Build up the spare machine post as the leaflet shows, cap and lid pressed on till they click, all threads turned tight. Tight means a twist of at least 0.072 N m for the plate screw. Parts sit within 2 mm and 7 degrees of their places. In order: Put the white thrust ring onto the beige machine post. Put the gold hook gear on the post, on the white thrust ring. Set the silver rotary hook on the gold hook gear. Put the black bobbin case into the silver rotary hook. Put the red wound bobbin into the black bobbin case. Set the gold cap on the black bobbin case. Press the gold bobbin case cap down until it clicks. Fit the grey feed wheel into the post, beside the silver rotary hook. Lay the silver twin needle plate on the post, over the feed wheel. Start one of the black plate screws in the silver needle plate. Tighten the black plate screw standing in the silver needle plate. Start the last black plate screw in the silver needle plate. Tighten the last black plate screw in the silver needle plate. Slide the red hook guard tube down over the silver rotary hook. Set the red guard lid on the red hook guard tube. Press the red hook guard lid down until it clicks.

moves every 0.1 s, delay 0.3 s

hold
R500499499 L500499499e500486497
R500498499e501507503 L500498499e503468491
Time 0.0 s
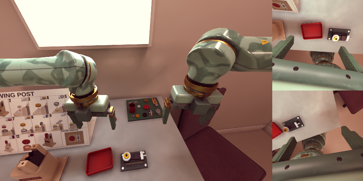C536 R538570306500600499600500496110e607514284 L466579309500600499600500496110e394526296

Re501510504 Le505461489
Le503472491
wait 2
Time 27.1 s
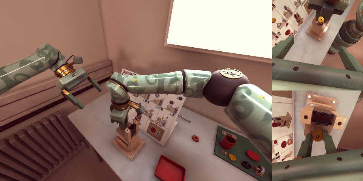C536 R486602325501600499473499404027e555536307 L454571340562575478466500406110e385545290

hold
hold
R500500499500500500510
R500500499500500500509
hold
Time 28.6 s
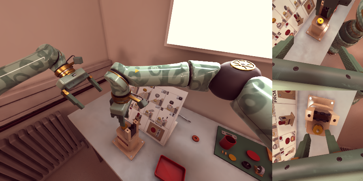C536 R489588324500600500473500404040e559527306 L454571340562575478466500406110e385545290

R555503485499500500500
R554507485
R554509485
R554511485500500500500
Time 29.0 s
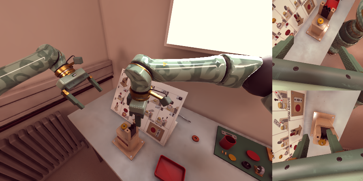C536 R506585319500600500473500404043e574526304 L454571340562575478466500406110e384545290

R554511485
R554511485
R554511485
R554512485499499499500
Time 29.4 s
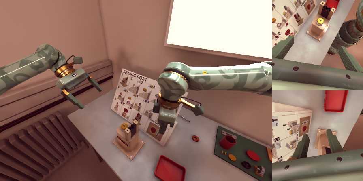C536 R531589313499600500473500404043e602528294 L454571340562575478466500406110e385545290

R554511485
R554511485
R554511484
R554511485
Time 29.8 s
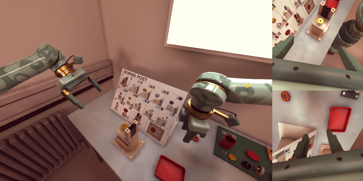C536 R550593308499600500474500403043e616531283 L454571340562575478466500406110e385545290

R554511485
R554512485500500499500
R554512485
R554511485
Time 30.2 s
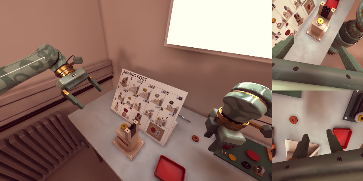C536 R575598301499600500474500403043e633536257 L454571340562575478466500406110e385545290

R554511484
R555512484
R555512485
R555511485
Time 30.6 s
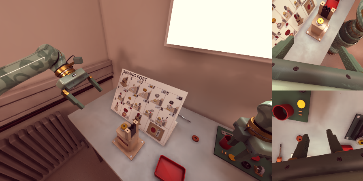C536 R596602295498600501474500403043e638542235 L454571340562575478466500406110e385545290

R555511484e496509467
R555511484e495510471
R552513485e496507478
R545520487500499499500e497503487
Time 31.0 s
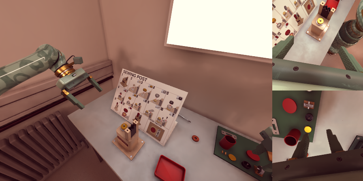C536 R618607290498600501474501403043e637546219 L454571340562575478466500406110e385545290

R536527489e498502493
R522531493e499503498
R511529497e500504504
R504519498500500500500e501500504
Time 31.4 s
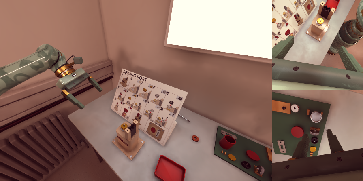C536 R637615285498600501475501403043e636549212 L454571340562575478466500406110e385545290

R501507499e500501502
hold
hold
R501506499
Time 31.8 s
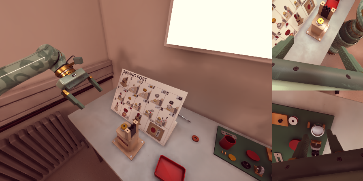C536 R640623284498600501475501403043e636549213 L454571340562575478466500406110e385545290

R502513499500500499500
R502515499
R500512499
R499507499
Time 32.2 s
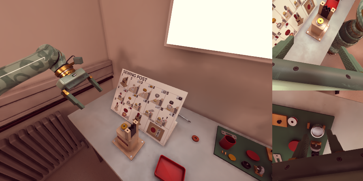C536 R640626284499600501475501403043e636550214 L454571340562575478466500406110e385545290

hold
hold
R501499500500500500460
R500499500500500500460
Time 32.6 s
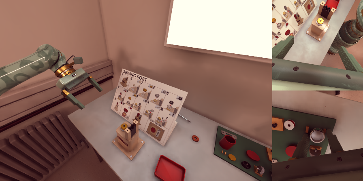C536 R640629284499600501475501403043e637550215 L454571340562575478466500406110e385545290

R500500500500500500460
R500500500500500500490
R500500500500500500490
R500500500500500500490
hold
